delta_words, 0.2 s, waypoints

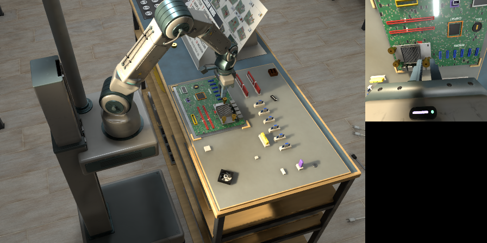R 161 1140 1163, 0 100 0, -29 0 96, 17. Base. Camera 1257, 0 75 66, 100 1 0

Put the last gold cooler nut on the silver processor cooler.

R left 27 down 27 away 1 ccw 15 close 6 B500500500
